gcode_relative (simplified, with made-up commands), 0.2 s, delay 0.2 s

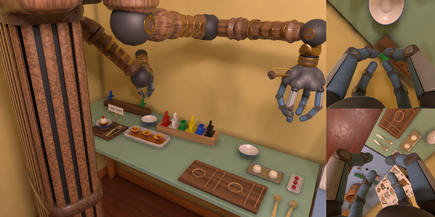R 555 -547 471, 0 0 -100, 100 9 0, 55, tips 0 -37 179, 27 0 179, 0 37 179, -27 0 179. L 653 502 175, 13 4 -99, -91 -39 -13, 30, tips 0 24 179, 20 0 179, 0 -25 179, -20 0 179. Base. Camera -351 -918 898, 57 70 -43, 78 -63 1

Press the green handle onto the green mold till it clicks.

T1 G91 G1 X0.0 Y0.0 Z0.0 A0.0 B0.0 C0.0 S55.2
T2 G91 G1 X2.8 Y16.6 Z-8.7 A0.0 B-0.4 C0.0 S29.5
